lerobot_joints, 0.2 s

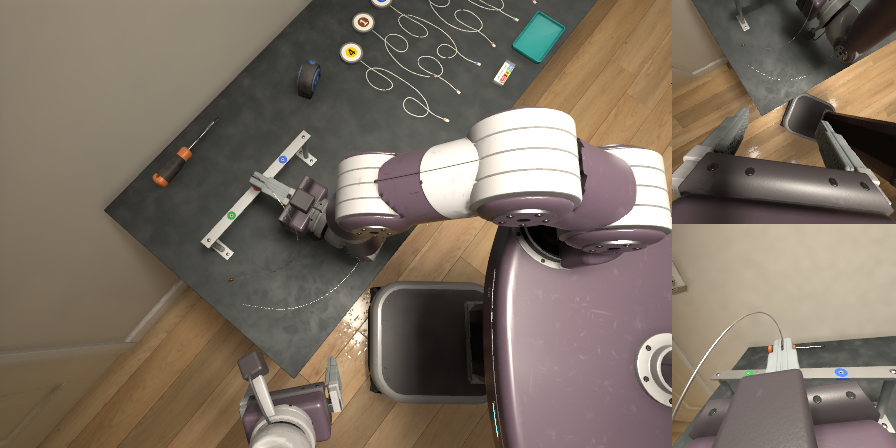R joints 1 59 59 72 27 -99 5, 510 -302 975, 88 -48 1, -48 -88 -1, 1. L joints -13 17 32 97 36 36 86, 418 26 1084, -2 -35 -94, -97 -21 10, 94. Torso joints 843. Camera 372 -48 1719, -1 -23 -97, -100 -2 1
{"right_j1.pos": 1.5, "right_j2.pos": 58.5, "right_j3.pos": 58.6, "right_j4.pos": 71.9, "right_j5.pos": 27.4, "right_j6.pos": -98.8, "right_j7.pos": 4.7, "right_grip.pos": 2, "left_j1.pos": -13.1, "left_j2.pos": 16.9, "left_j3.pos": 31.8, "left_j4.pos": 97.1, "left_j5.pos": 36.2, "left_j6.pos": 36.1, "left_j7.pos": 86.3, "left_grip.pos": 100, "t1.pos": 843.4}

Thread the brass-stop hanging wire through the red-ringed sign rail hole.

{"right_j1.pos": 1.5, "right_j2.pos": 59.3, "right_j3.pos": 58.4, "right_j4.pos": 71.3, "right_j5.pos": 27.4, "right_j6.pos": -98.7, "right_j7.pos": 4.7, "right_grip.pos": 6, "left_j1.pos": -13.1, "left_j2.pos": 16.9, "left_j3.pos": 31.8, "left_j4.pos": 97.1, "left_j5.pos": 36.2, "left_j6.pos": 36.1, "left_j7.pos": 86.3, "left_grip.pos": 100, "t1.pos": 843.4}
